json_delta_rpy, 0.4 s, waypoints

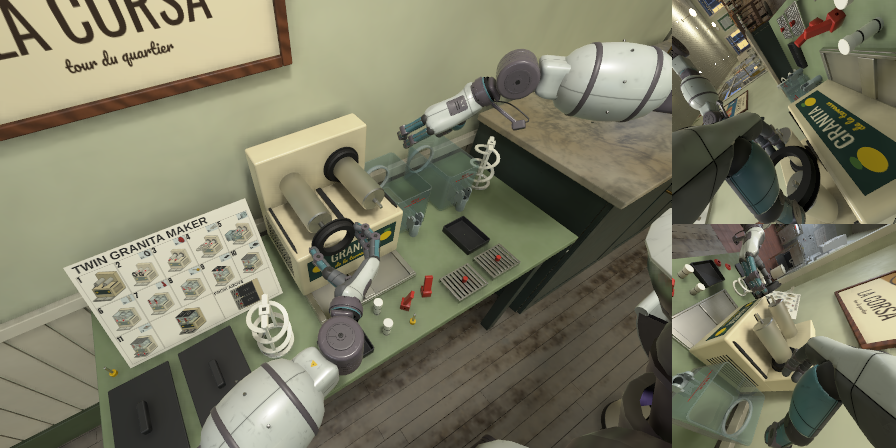R 733 -320 345, 57 -10 -82, 19 98 2, 82, tips 21 7 153, 30 109 154, 6 109 154. L 620 28 254, 100 -6 -1, 6 100 1, 95, tips 22 -1 153, 30 -117 155, 5 -116 154. Base. Camera 214 276 869, 56 -34 -75, -54 -84 -2

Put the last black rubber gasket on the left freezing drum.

{"right": {"position": {"x": 0.5, "y": -0.7, "z": -1.7}, "rotation": {"roll": 0.0, "pitch": 0.1, "yaw": 0.0}, "thumb": {"thumb_x": 0.2, "thumb_y": 0.2, "thumb_z": 0.0}, "index": {"index_x": 0.0, "index_y": 0.1, "index_z": 0.0}, "middle": {"middle_x": 0.1, "middle_y": -0.5, "middle_z": 0.0}}, "left": {"position": {"x": 37.4, "y": 2.7, "z": -1.3}, "rotation": {"roll": -0.2, "pitch": -1.5, "yaw": 0.0}, "grip": 0.68, "thumb": {"thumb_x": 0.0, "thumb_y": -29.0, "thumb_z": 0.0}, "index": {"index_x": -0.6, "index_y": 17.4, "index_z": 1.4}, "middle": {"middle_x": 0.4, "middle_y": 10.7, "middle_z": 0.0}}}
